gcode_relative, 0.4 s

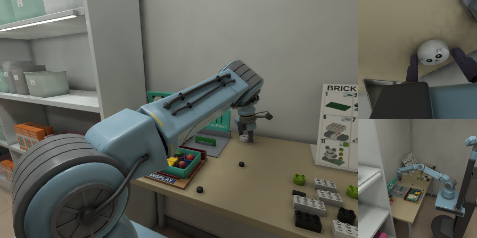R 783 -119 20, 16 -15 -98, 70 71 0, 64. Base. Camera -58 -221 367, 84 46 -30, 47 -88 -3

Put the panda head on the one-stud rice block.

G91 G1 X0.1 Y0.9 Z-2.3 A-0.5 B-0.2 C0.0 S49.2
